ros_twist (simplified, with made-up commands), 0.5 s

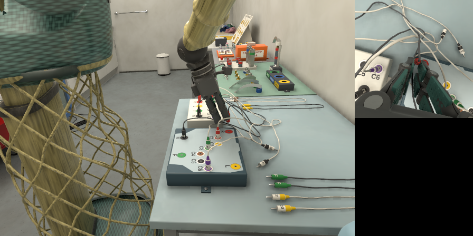R 510 -224 89, 35 -9 -93, -24 -97 0, 11. Base. Camera 290 -896 424, 10 90 -43, 99 -15 -7

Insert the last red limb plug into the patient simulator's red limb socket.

twist: {linear: {x: -0.011, y: -0.044, z: 0.004}, angular: {x: 0.00, y: 0.00, z: 0.00}}
gripper: {position: 0.000}
cmd_vel: {linear: {x: 0.000, y: 0.000}, angular: {z: 0.000}}
